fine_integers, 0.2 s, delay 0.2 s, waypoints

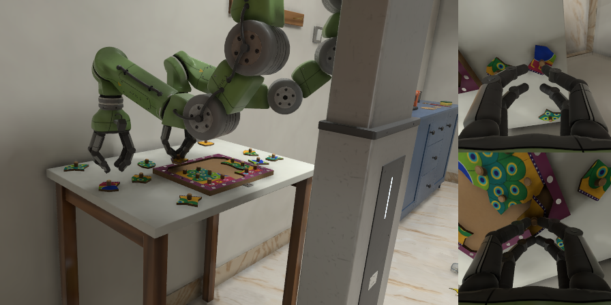R 430 59 57, 0 -1 -100, 51 86 0, 7, tips 18 -12 146, 18 12 146, -18 7 146, -18 -4 146. L 438 275 56, 0 -1 -100, 27 96 -1, 20, tips 18 18 147, 18 -18 147, -18 -18 146, -18 17 146. Base. Camera -404 803 363, 62 -74 -26, -75 -66 7
42957,5920,5734,8266,30262,-79,746,1839,-1191,14603,1842,1156,14625,-1842,719,14622,-1842,-436,14626,43840,27510,5564,-4340,-31087,123,2018,1840,1813,14693,1842,-1805,14684,-1842,-1772,14647,-1842,1748,14625,0,0,0

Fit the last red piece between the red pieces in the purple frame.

42198,7531,4219,10628,29555,22,0,1839,-618,14351,1842,199,14256,-1842,-152,14227,-1842,495,14123,44259,29012,4211,-4359,-31083,13,2101,1840,1821,14692,1842,-1877,14602,-1842,-1724,14649,-1842,1717,14623,-42,2,0
